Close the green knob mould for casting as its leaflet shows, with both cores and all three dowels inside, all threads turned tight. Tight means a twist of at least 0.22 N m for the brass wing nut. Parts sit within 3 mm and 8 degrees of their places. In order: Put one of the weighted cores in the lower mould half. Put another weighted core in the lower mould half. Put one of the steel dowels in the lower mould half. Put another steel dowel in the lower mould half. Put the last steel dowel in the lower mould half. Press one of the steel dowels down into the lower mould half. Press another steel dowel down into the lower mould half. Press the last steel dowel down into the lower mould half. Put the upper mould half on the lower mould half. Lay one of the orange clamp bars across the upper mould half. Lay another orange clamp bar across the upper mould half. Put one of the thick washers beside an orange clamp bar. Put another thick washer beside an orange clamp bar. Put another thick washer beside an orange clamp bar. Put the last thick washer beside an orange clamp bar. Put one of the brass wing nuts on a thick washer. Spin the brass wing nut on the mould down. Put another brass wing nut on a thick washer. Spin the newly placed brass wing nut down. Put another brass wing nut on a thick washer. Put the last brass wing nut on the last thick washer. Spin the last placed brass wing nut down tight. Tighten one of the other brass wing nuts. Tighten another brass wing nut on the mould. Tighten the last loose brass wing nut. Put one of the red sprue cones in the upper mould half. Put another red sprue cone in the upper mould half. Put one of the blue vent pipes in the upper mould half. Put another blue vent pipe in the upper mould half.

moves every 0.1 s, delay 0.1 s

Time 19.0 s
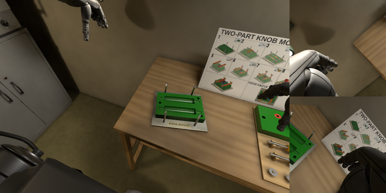C549 R584576301500600500513500599081t513490603i518589604m503590605r489590602l476588586e627539216 L462550361500600500462500408080t513510603i518411604m503410605r489410602l476412586e398517290 E522549

hold
hold
hold
hold
hold
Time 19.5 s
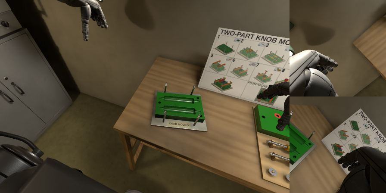C549 R583576302500600500513500599081t513490603i518589604m503590605r489590602l476588586e626538217 L462550361500600500462500408080t513510603i518411604m503410605r489410602l476412586e396517291 E522549

hold
hold
E494500
E474499
E443497
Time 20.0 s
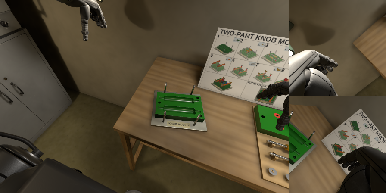C549 R583576302500600500513500599081t513490603i518589604m503590605r489590602l476588586e626538218 L461550361500600500462500408080t513510603i518411604m503410605r489410602l476412586e396517290 E522549

E408495
E379493
E360492
E353492
E361493
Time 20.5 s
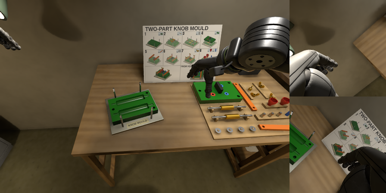C548 R544576331500600500468500595081t513490603i518589604m503590605r489590602l476588586e619539273 L408551331500600500506500400080t513510603i518411604m503410605r489410602l476412586e380518239 E496547

E382494
E415496
hold
hold
hold
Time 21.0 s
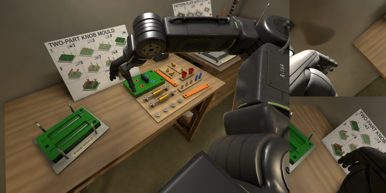C546 R481577338500600500421500561081t513490603i518589604m503590605r489590602l476588586e575539332 L368551263500600500560500420080t513510603i518411604m503410605r489410602l476412586e396519171 E463546

hold
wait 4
Rr500496501
Ri501500500m501500500r500476499l501487505
Ri502500500r501450481l504461502
Rm502500500r502451459l506447481
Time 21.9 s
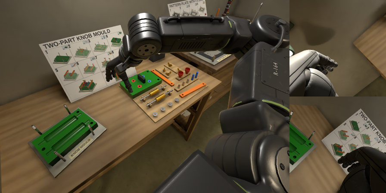C546 R479577338500600500420500560081t513490603i518589604m504590605r489582603l477585587e573539333 L368551261500600500561500421080t513510603i518411604m503410605r489410602l476412586e397519169 E462546

Rr502471459l505461461
Rr501493473l502484466
Rl500500483
Rr500501497l500502495
R503502503500501500500t500504501i500493501m500496500r500501498l500501497
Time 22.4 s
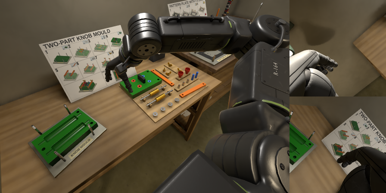C546 R479577338500600500420500560081t513489603i520589604m505590605r491533557l482532553e573539333 L368551261500600500561500421080t513510603i518411604m503410605r489410602l476412586e397519169 E462546

R510509511501503501500t500510501i500487501m500490500
R518519521501505501500t500511501i500486501m500488500
R527529533501506501500t500513500i500489500m500488500
R533536541501506501500t500512500i500496500m500488500
R537540546501506501500t500505500i500496500m500495500
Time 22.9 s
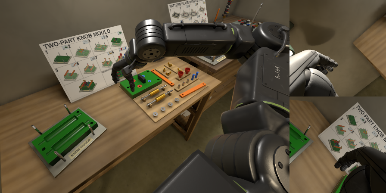C546 R484582344499600500423499564061t513502605i520573606m505577605r491534555l482533550e578544331 L368551261500600500561500421080t513510603i518411604m503410605r489410602l476412586e397519169 E462546

R538541548501506501500t500504500i500497500m500495500
R539542548502507501500t500505500m500499500
R538542548502507501500t499500500i501500500
R538542548502507501500t500502500i500499500m500498500
R536541545502507501500t500499500m500499500
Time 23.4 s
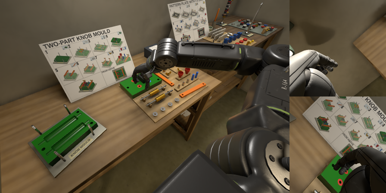C546 R499600363498600502429497570047t513510605i520569606m505570605r491534555l482533550e589554324 L367551261500600500561500421080t513510603i518411604m503410605r489410602l476412586e397519169 E462546

R532539540502507501500
R526537531502507501500
R518532522502506501500
R511526513502505501500
R505515506
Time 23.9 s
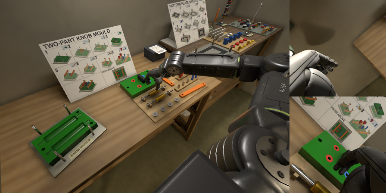C546 R512616379496600504436495577046t513510605i520569606m505569605r491534555l482533550e591557322 L367551261500600500561500421080t513510603i518411604m503410605r489410602l476412586e396519169 E462546

R502506501501502500500
hold
hold
hold
hold
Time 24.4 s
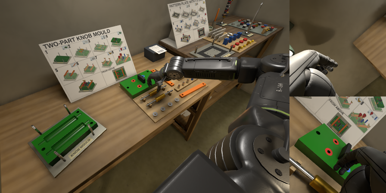C546 R513620381496600505438494579046t513510605i520569606m505569605r491534555l482533550e591557323 L367551261500600500561500421080t513510603i518411604m503410605r489410602l476412586e397519169 E462546

hold
hold
R499499500
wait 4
R502507499t500504500i500496500m500495500
R503516500500501500500t500505500i500495500
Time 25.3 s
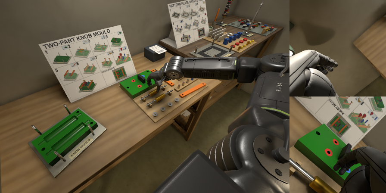C546 R513620381496600505439494579046t513510605i520569606m505569605r491534555l482533550e590557323 L367551261500600500561500421080t513510603i518411604m503410605r489410602l476412586e397518169 E462546

R503521500i500495500m500495500
R502520500t500504500i500494500m500495500
R501515499t500504500i500494500m500495500
R501510499t500504500i500494500m500495500e497499504
R500505499t500505500i500494500m500495500e497498504
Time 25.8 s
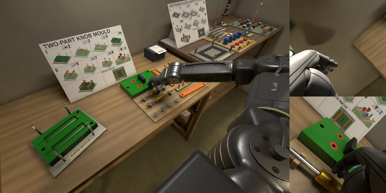C546 R513627382497600505439494579032t513516605i520560606m505561605r491534555l482533550e589558324 L367551261500600500561500421080t513510603i518411604m503410605r489410602l476412586e397519169 E462546

Rt500505500i500494500m500495500e498497502
Rt500505500i500494500m500495500
Rt500505500i500499500m500495500
Rt500505500i500500499m500500499
Rt500503499i500495499m500498499
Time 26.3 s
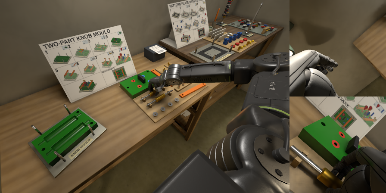C546 R513629382496600505439494579020t513522605i520554606m505554606r491534555l482533550e589558324 L368551261500600500561500421080t513510603i518411604m503410605r489410602l476412586e397519169 E462546

Rt501509498i499491498m500494498r500500499l501500498
Rt501514495i499488497m499490497r500500497
Rt501516494i498488496m499490496l501500498
Rr500500498l501500498
R501491498t501516495r500500498
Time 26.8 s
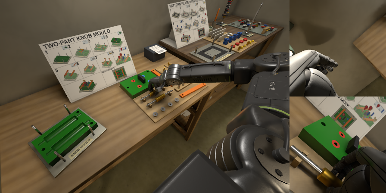C546 R513629382496600505439494579017t513524604i520553606m505553605r491534553l482533549e589558324 L368551261500600500561500421080t513510603i518411604m503410605r489410602l476412586e397519169 E462546

R500475498500499500500r500500498l500500498
R488463491500498500500r500500498l500500498
R467458480500497500500
R446467468499496500500t502517495m500493497r500500498l500500498
R432479461499495499500e462489527
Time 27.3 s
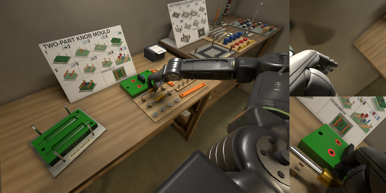C546 R510620379496600505438494578017t512523604i520552606m505553605r492534550l482533546e589557324 L368551261500600500561500421080t513510603i518411604m503410605r489410602l476412586e396519169 E462546

R427489458499495499500e453488531
R426493456500495499500i499490497r500501499l500501499e445487531
R427495455499495500500e438489529
R427495455499494500500e433489525
R427495456499494500500
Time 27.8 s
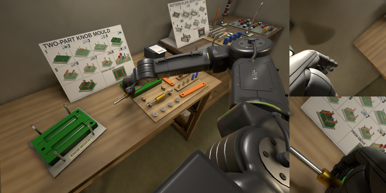C546 R483614364498600504433496574017t512523604i520552606m505553605r492534548l482534544e570551336 L368551261500600500561500421080t513510603i518411604m503410605r489410602l476412586e397519169 E462546

R426495456499495500500r500501499l500501499
R426495456499495500500
R426495456499495500500e421497503
R427495456499495500500e420498496
R427495456500495500500e420499489
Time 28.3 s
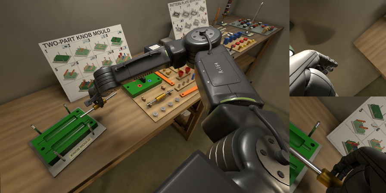C546 R449612345499600502427498569017t512523604i520552606m505553605r492535547l481535543e539549342 L368550261500600500561500421080t513510603i518411604m503410605r489410602l476412586e397518169 E462546

R431498458500495500500e426503484
R436501461500494500500e433506480
R448508468499494500500e445510480
R463515478499495500500e462512484
R480517488499496500500e478511490
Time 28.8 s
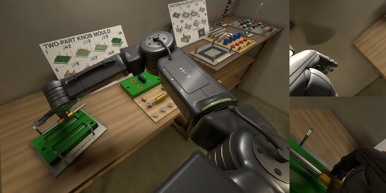C546 R421613328500600501422500563017t512523604i520552606m505553605r492535547l481535543e509550336 L368551261500600500561500421080t513510603i518411604m503410605r489410602l476412586e397519169 E462546

R492512495
hold
hold
hold
hold
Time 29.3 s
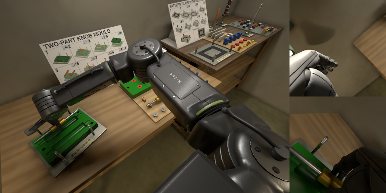C546 R415618325500600500420500560017t512523604i520552606m505553605r492535547l481535543e503553334 L368551261500600500561500421080t513510603i518411604m503410605r489410602l476412586e397519169 E462546

hold
R503499501t503518495r500501499
hold
R503499501
hold
hold
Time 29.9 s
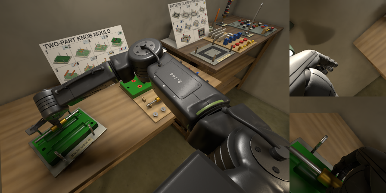C546 R415618325500600500420500560017t513523605i520552606m505553605r492536547l481535543e504553334 L368551261500600500561500421080t513510603i518411604m503410605r489410602l476412586e397519169 E462546

hold
R500503502500501501500
R498507504500502501500
R498512504
R499512503
R501511501
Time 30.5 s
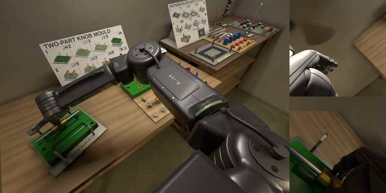C546 R414621326500600500421500561017t513523605i520552606m505553605r492536547l481535543e503555334 L368551261500600500561500421080t513510603i518411604m503410605r489410602l476412586e397519169 E462546

R502508500
R502504499
hold
hold
hold
hold
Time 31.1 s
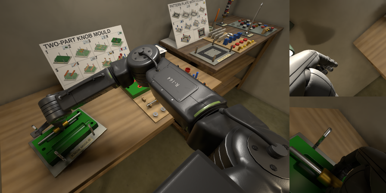C546 R414624326500600500421500561017t513523605i520552606m505553605r492536547l481535543e503557334 L368551261500600500561500421080t513510603i518411604m503410605r489410602l476412586e397519169 E462546

hold
R501499499
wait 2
Rt501509498i499495499m500497499
Rt501500500i500499500m500499500
Rt500499500i500501500m500501500
Rt500498500i500501500m500501500
R501497500t500498500i500503500m500503500
R503492501t500496500i500507500m500505500r500499501l500500501
